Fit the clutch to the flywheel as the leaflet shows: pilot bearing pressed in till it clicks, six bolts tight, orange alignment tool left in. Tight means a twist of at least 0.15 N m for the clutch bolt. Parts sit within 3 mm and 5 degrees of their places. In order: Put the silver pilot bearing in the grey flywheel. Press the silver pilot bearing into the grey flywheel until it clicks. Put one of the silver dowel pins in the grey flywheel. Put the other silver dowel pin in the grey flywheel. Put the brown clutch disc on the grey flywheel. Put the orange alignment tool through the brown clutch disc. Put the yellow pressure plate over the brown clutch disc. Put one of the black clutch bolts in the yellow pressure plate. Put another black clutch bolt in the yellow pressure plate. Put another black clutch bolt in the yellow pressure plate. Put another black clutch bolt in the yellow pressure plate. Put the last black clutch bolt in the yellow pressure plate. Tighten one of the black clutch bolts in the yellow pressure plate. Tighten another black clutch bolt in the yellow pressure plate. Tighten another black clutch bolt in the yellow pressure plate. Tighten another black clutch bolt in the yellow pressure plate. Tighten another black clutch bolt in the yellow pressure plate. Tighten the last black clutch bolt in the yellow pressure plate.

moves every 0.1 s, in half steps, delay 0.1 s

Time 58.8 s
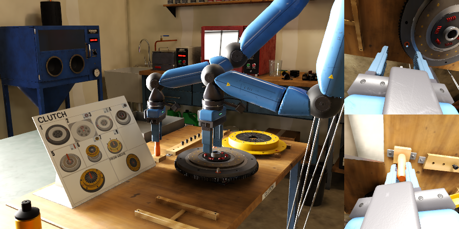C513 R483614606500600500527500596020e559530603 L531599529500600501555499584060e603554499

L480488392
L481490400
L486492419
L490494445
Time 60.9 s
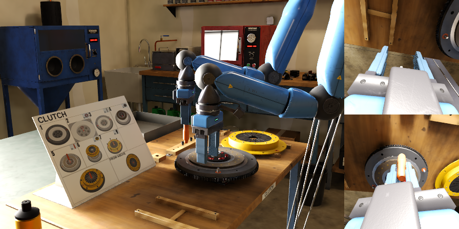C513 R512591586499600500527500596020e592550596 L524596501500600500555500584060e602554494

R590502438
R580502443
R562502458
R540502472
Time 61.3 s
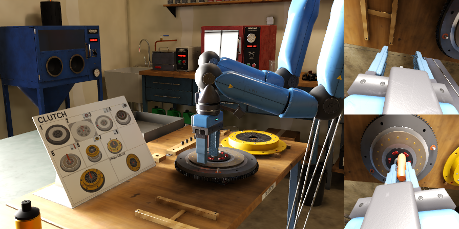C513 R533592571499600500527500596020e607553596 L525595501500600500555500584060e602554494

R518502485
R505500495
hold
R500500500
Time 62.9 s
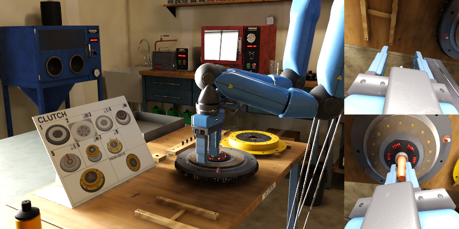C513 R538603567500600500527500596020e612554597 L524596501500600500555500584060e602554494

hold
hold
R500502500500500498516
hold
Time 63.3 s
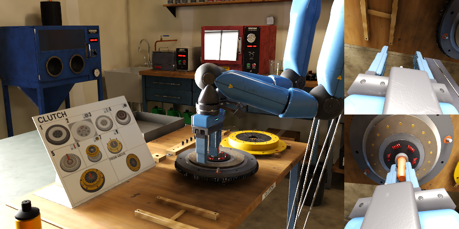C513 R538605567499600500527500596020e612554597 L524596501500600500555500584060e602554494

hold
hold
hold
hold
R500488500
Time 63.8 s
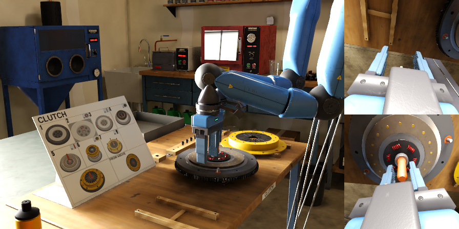C513 R538605567500600500527500596036e612554597 L524596501500600500555500584060e602554494

R500474500
R500454502500498500524
R501436508500496500500
R501446534500480500500
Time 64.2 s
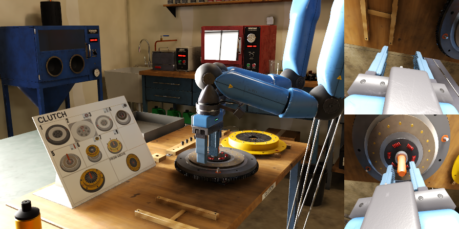C513 R538599567500600500526500596036e611554596 L524596501500600500555500584060e602554494

R500480577500452500500
R500508609500434500500
R502516619502428500500
R502518621502428500500
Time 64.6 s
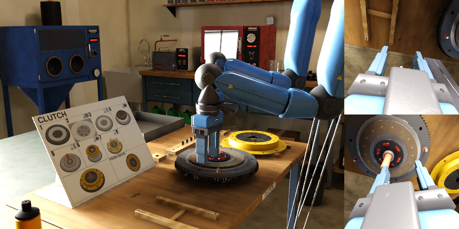C513 R538593578500600499502501600060e614555599 L524596501500600500555500584060e602554494

R500516619502428500500
R500518619502426502500
R500518619502426502500
R500518621502426500500
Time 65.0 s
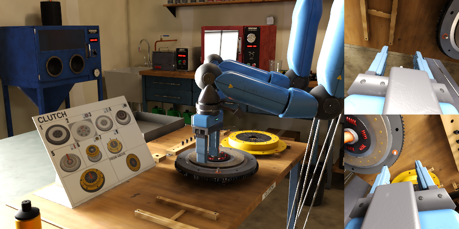C513 R539597608500600499444501583060e617555601 L524595501500600500555500584060e602554494

R498516622502426500500
R500516621502426502500
R500518621502426502500
R500518617502430500500
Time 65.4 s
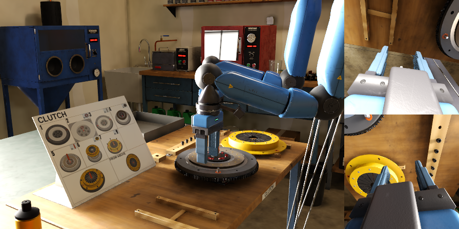C513 R540601634500600499408500540060e613554605 L524596501500600500555500584060e602554494

R498514608502434500500
R499510587504446501500
R499508563504462501500
R499506536502478500500
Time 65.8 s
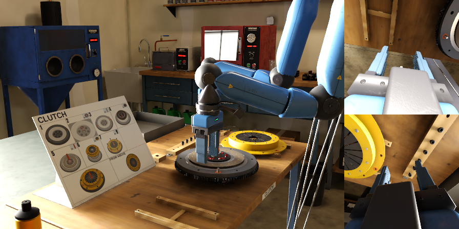C513 R540604657500600499400500493060e606553612 L524596501500600500555500584060e602554494

R502502514
hold
hold
hold
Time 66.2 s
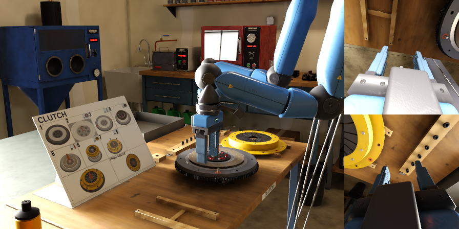C513 R541605661500600500401500483060e605552614 L524596501500600500555500584060e602554494

B499500496
B495500483
B490501466
B486501451
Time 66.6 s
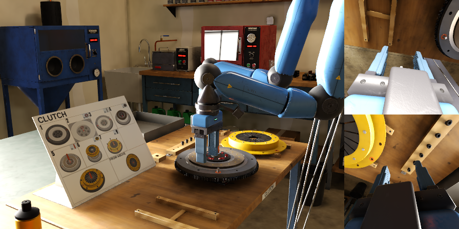C513 R544605663500600500401500485060e607552614 L524596503500600500556500583060e602554495

B484501441
R504498501 B482501436
B483502438
B485502446
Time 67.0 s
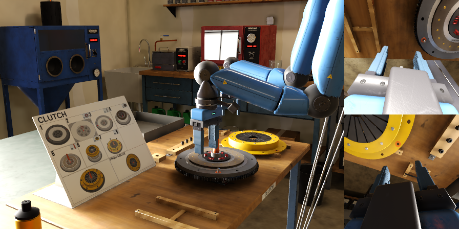C513 R572605677500600500400500502060e626552618 L526595522500600500570500572060e601554501

B489501459
B493500475
hold
hold
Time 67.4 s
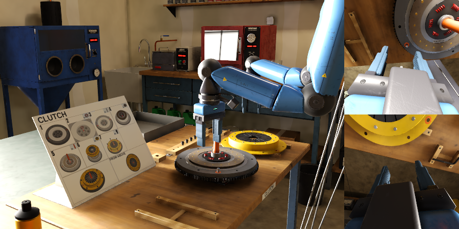C513 R595604683500600500401500515060e640552618 L529595536500600500578500562060e600554505

hold
hold
hold
hold
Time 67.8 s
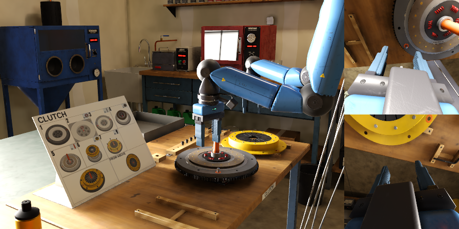C513 R594605684500600500401500515060e640552618 L528596536500600500578500562060e600554506

R501516496490500502500 L502484502
R499536492476500504500 L505472507500502500500
R498560490464500505500 L523474533502512502500
R498574490456500505500 L545484560505522503500
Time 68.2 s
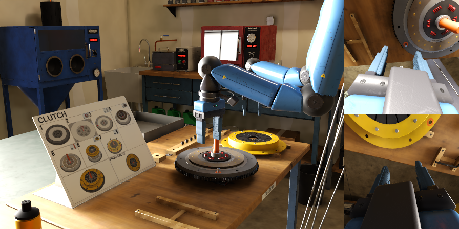C513 R595607683499600494401500515060e639552621 L529593536500600500578500562060e600554506

R499564492462500506500 L561492580507528505500
R501542494474500504500 L568496589507530505500
R501520494486500502500 L572498590509532503500
R501504496 L574500588510532502500
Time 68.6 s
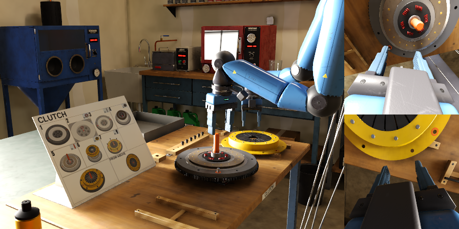C513 R594622681495593465401500515060e635547633 L541590553497600504589501545060e606554505

L570500588510532502500
L570500590510532500500
L571500592510532500500
L573500594510534500500
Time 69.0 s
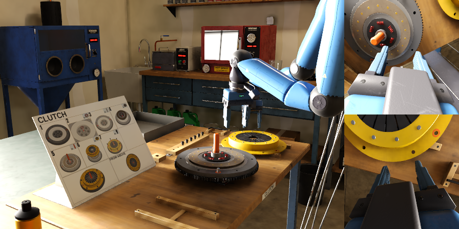C513 R594623680494593463401500515060e634546634 L558590572497599512598500522060e608555506

R500500502 L573500594510534500500
L572502590510532500500
L565514583512528498500
L555530571512524498500
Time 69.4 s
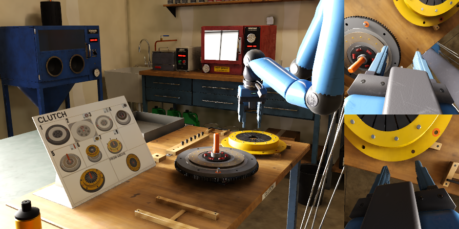C513 R594623680494593463401500515060e634546634 L574590592500598519600501497060e608554511

L533552544512516498500
L513568518512506498500
L501576506512500498500
L498576502512500498500
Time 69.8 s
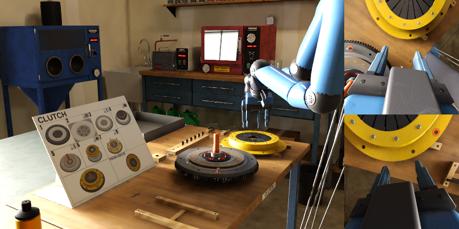C513 R594623680494593463401500515060e634546634 L583601602504596526599500485060e608554512

L498576500512500498500
L498572500512498498500
L498558500508498499500
L498542498506500501500
